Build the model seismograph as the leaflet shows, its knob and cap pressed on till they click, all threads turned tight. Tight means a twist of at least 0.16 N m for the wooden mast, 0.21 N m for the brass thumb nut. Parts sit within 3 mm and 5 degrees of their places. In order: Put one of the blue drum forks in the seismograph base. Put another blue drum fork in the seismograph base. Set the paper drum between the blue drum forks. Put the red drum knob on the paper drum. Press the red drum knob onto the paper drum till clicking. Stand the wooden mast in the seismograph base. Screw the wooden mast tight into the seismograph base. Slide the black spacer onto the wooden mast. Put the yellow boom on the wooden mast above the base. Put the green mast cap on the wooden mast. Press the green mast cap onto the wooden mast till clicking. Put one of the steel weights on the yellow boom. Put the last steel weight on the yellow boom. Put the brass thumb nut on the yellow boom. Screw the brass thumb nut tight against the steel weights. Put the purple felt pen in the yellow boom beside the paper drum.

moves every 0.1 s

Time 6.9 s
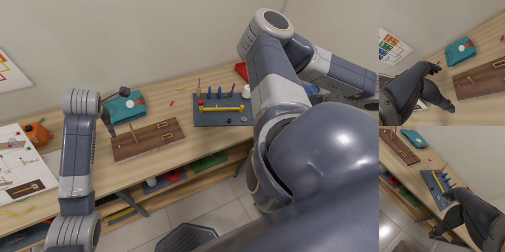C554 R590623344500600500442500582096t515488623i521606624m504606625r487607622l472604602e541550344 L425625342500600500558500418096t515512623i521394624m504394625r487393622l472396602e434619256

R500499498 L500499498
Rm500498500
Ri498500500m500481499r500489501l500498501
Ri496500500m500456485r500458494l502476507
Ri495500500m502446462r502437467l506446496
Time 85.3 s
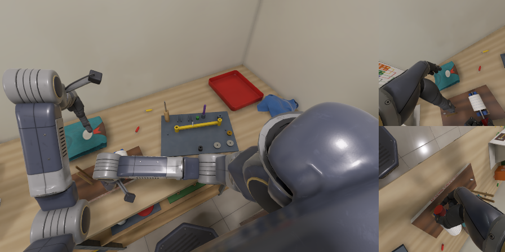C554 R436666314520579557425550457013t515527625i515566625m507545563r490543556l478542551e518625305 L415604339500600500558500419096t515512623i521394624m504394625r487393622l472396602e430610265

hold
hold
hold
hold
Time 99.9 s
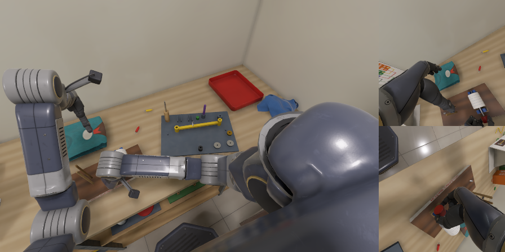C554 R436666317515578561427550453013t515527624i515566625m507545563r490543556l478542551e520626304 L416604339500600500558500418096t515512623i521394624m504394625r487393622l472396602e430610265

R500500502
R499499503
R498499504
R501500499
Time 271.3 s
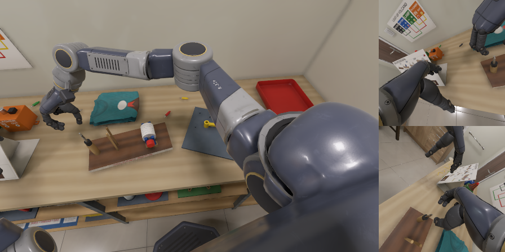C553 R401607335499600498406498467038t515520625i524573626m506574626r490540566l479539559e502556338 L368601303500600500557500418096t515512623i521394624m504394625r487393622l472396602e412610246

R501487500
R501496500
hold
hold
R503500500
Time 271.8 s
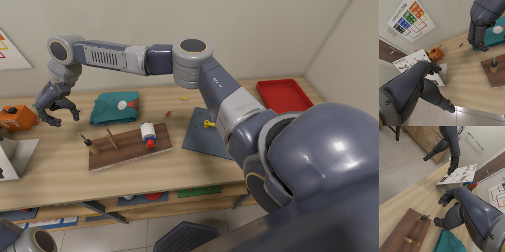C553 R400604335499600498405498467038t515520625i524573626m506574626r490540566l479539559e502555338 L368601303500600500557500418096t515512623i521394624m504394625r487393622l472396602e413610246

R507502504501499499500
R513506512503498498500
R522511522505496497500e510500505
R532515530507494496500e515500508
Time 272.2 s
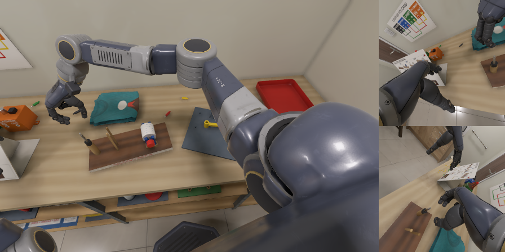C553 R406607341502600503407503464038t515520625i524573626m506574626r490540566l479539559e505555339 L368602303500600500557500418096t515512623i521394624m504394625r487393622l472396602e413610246

R542519536507492494500e520501509
R552522541507490493500e524503510
R560523544508488492500e528503509
R569525544507486491500e531501509
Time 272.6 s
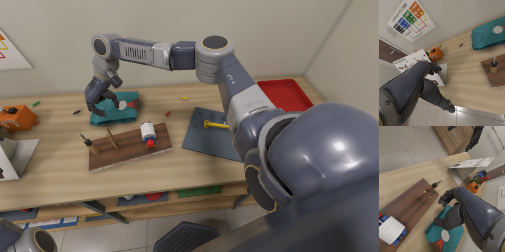C553 R428616360511598515414517452038t515520625i524573626m506574626r490540566l479539559e517556344 L368602303500600500557500418096t515512623i521394624m504394625r487393622l472396602e413611246

R578525543505484491500e535502507
R584525539503483491500e538502505
R589524532501482491500e538502503
R592522525498481492500e538504501
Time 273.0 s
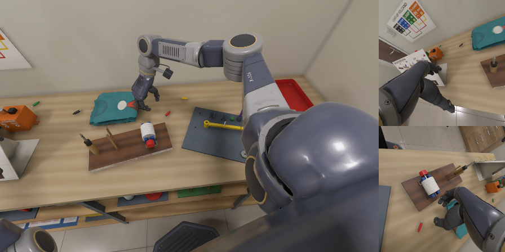C553 R465628378518595524432530433038t515520625i524573626m506574626r490540566l479539559e535556346 L368602303500600500557500418096t515512623i521394624m504394625r487393622l472396602e412610246

R593521518496481494500e541504497
R591519509494482496500e540503495
R587516501492482498500e537504493
R581514494491483500500e535505491
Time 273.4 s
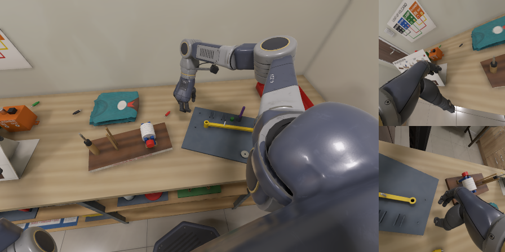C553 R505636382517596521456526414038t515520625i524573626m506574626r490540566l479539559e554557343 L368601303500600500557500418096t515512623i521394624m504394625r487393622l472396602e412610246

R574512488490485502500e532501489
R566510484490487503500e527502490
R557508482491489504500e525504489
R548506481492491505500e523503488
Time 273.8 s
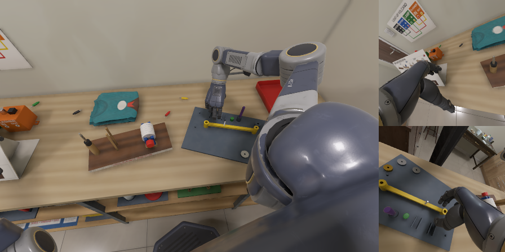C553 R535642376508599509474511404038t515520625i524573626m506574626r490540566l479539559e569558338 L368601303500600500557500418096t515512623i521394624m504394625r487393622l472396602e412610246

R538504482493492505500e516502492
R528503484494494504500e511503494
R519501488496496503500e508502495
R511500493498498502500e503502499
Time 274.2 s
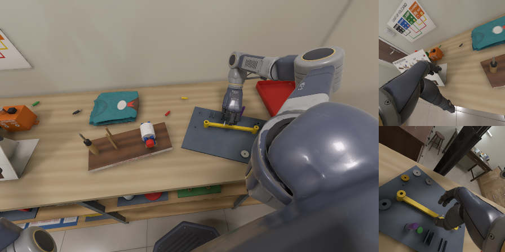C553 R548643369501600501483501401038t515520625i524573626m506574626r490540566l479539559e576558334 L368601304500600500557500418096t515512623i521394624m504394625r487393622l472396602e412610246

R504500496e500500500
hold
hold
hold
hold
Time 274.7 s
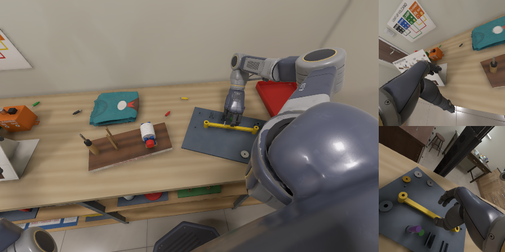C553 R549644369500600500483500401038t515520625i524573626m506574626r490540566l479539559e576559334 L368602304500600500557500418096t515512623i521394624m504394625r487393622l472396602e412611246

hold
R499498498
hold
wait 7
R500506499t500503499i499498499m500498499
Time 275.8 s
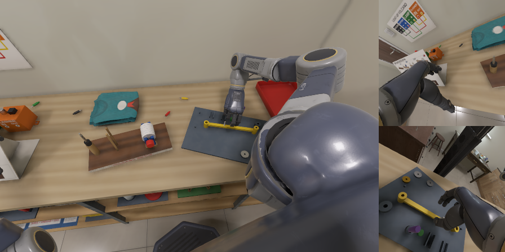C553 R549643369500600500483500401038t515520625i524573626m506574626r490540566l479539559e576558334 L368601304500600500557500418096t515512623i521394624m504394625r487393622l472396602e412611246

R500513499t500508499i499496500m500496499r500500498l500500499
R500518499t500502500i500499500m500499500r501500500l500500501
R500521499500501500500t500505500i500498500m500498500r500500499l500500499
R500521499t500498500i501500500m500499500r500500501l500500501
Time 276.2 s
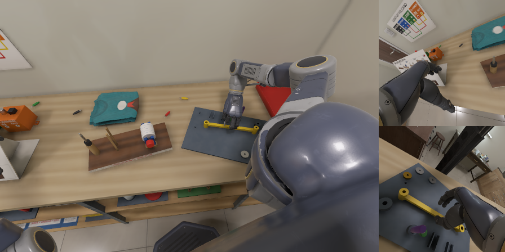C553 R549651369500600500483500402030t515525624i524570625m506571625r490540565l479539559e574564335 L368602304500600500557500418096t515512623i521394624m504394625r487393622l472396602e412611246

R500518499m500499500
R500513499e493507502
R500508499
R499503499i499500500
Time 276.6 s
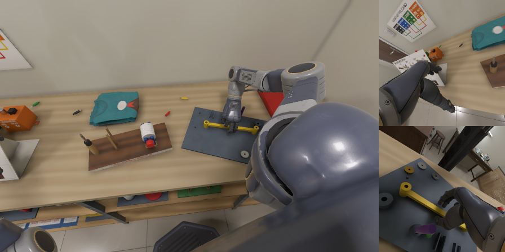C553 R549658369500600500482500402032t515524624i524570625m506570625r490540566l478539560e572568335 L368602303500600500557500418096t515512623i521394624m504394625r487393622l472396602e412611246

hold
hold
Rt500504500i500495500m500496500
hold
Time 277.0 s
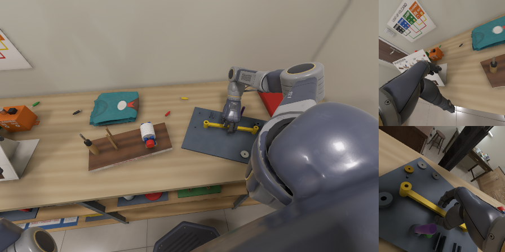C553 R549658369500600500482500402027t515525624i523568625m506568625r490540566l478539560e572568335 L368602304500600500557500418096t515512623i521394624m504394625r487393622l472396602e412611246

Ri500495500m500495500
Rt500503500i500495500m500495500
Rt500503500i500495500m500495500
Rt500503500i500495500m500495500
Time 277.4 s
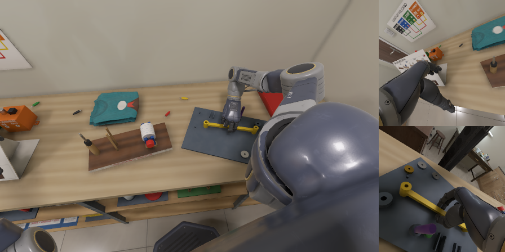C553 R549658369500600500482500402017t515529624i523561625m506562625r490540566l478539560e572568335 L368602304500600500557500418096t515512623i521394624m504394625r487393622l472396602e412611246

Rt500503500i500495500m500495500
Rt500503500i500495500m500495500
Rt500504500i500494500m500495500
Rt499500500i500499500m500499500
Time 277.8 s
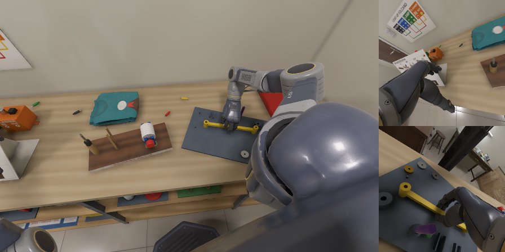C553 R549658369500600500482500402011t515531625i524557626m507557626r490540566l478539560e572568335 L368602303500600500557500418096t515512623i521394624m504394625r487393622l472396602e412611246

Rt500505499i499498499m500499499r500500499l501500499
R500500499t500508498i499497498m500498498r500500497l501500497
hold
Rt501508498i500495499m499496499r500500497l500500497
Rr500500497
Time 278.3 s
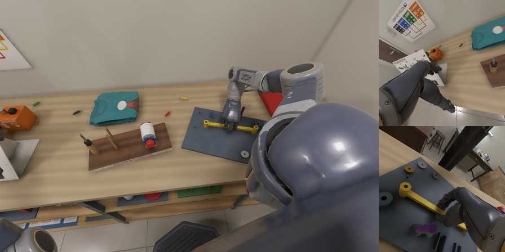C553 R549658369500600500482500402010t515532624i524557626m506557625r490540563l479539557e572569335 L368602303500600500557500418096t515512623i521394624m504394625r487393622l472396602e412611246

Rr500500497l500500498
Rr500500497l501501498
R500498499
R500494499r500501498l500501498
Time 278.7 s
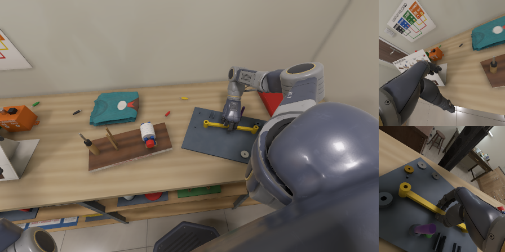C553 R549658369500600500482500402010t515532624i524556626m506557625r490540559l479540554e572568335 L368602304500600500557500418096t515512623i521394624m504394625r487393622l472396602e412611246

R500488498
R500481498
R500476498r499501499l500501499
R500473499e504483500
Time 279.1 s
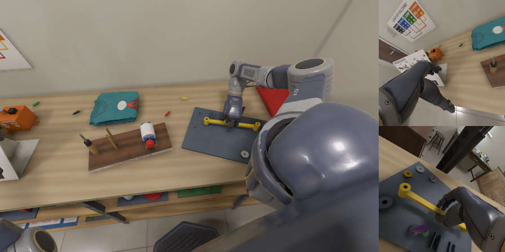C553 R549651369500600500483500402010t515531624i524556626m506557626r490541558l479541553e575564334 L368602303500600500557500418096t515512623i521394624m504394625r487393622l472396602e412611246

R500473499e503483500
R500477499e502487500
R499482498e502490499
R500490498
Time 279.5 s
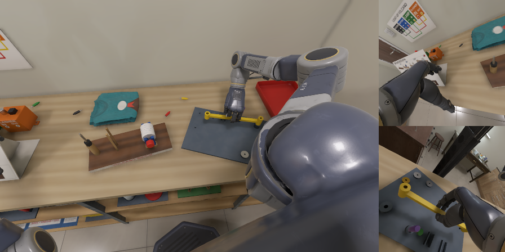C553 R551638367500600500483500401010t515531624i524556626m506557626r490541557l478542552e579554332 L370599301500600500558500418096t515512623i521394624m504394625r487393622l472396602e415608243

hold
hold
hold
R499499499
hold
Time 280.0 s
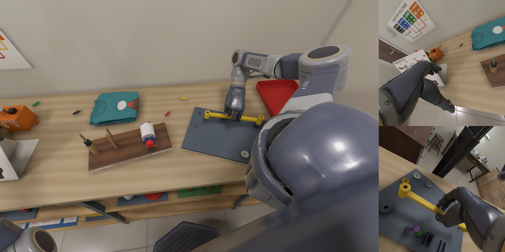C553 R549640369500600500483500402010t515531624i524556626m506557626r490541557l478542552e577557333 L368601303500600500557500418096t515512623i521394624m504394625r487393622l472396602e412610246

R497498499500501500500
R495498500500503500500
R492497500500504500500e499506500
R489496500500505500500e499507500
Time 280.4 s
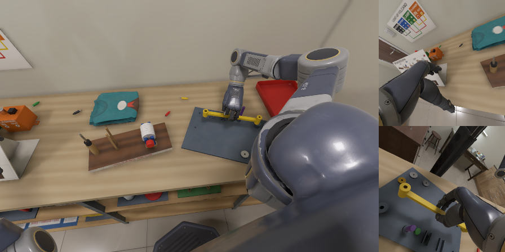C553 R546639369500600500478500402010t515531624i524556626m506557626r490541557l478542552e577558334 L368601304500600500557500418096t515512623i521394624m504394625r487393622l472396602e412610246

R487495500500506500500e499508500
R483494501500508500500e499509499
R480493502500510500500e498512500
R478492502501512500500e499511500
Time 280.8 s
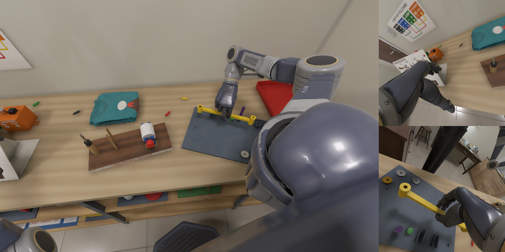C553 R540634369500600500465500406010t515531624i524556626m506557626r490541557l478542552e579559332 L370599301500600500558500418096t515512623i521394624m504394625r487393622l472396602e415608243

R476492501501514500500i498495498m500497498r500501500e500511499
R474490501500515500500e498512500
R472490500500516500500e499513498
R471490499500518500500e501513496
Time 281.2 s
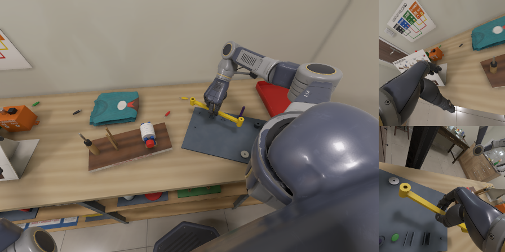C553 R527633372500600500443500418010t515531624i523556626m506557625r490542557l478542552e577567333 L368601303500600500557500418096t515512623i521394624m504394625r487393622l472396602e412610246

R471489499500519501500e501514496
R470489498501520501500e502516495
R469490497501521500500e502517494
R469490496500522500500e501517494
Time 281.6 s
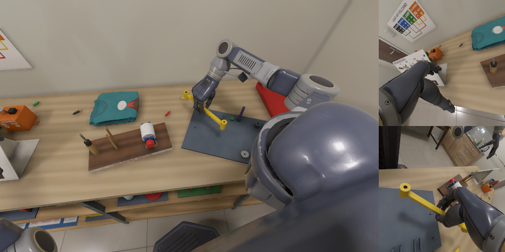C553 R513629371500600500420500439010t515531624i523556626m506557625r490542557l478542552e578574330 L368602303500600500557500418096t515512623i521394624m504394625r487393622l472396602e412611246

R469490496500523500500e500515495
R469490495500524500500e500515494
R469490494500524500500e499515495
R469490493500524501500e498513496
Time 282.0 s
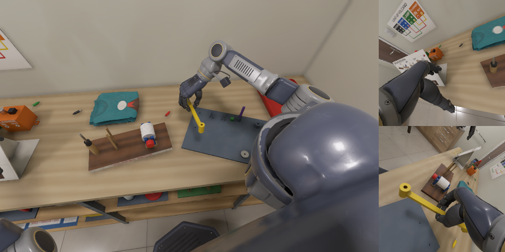C553 R499625369501600500404501472010t515531624i523556626m506557625r490542557l478542552e578580328 L368602303500600500557500418096t515512623i521394624m504394625r487393622l472396602e412611246

R469491493501523501500e497511497
R471491493501522500500e495509499
R471492492500522500500e493507502
R472492492500521500500e492504504
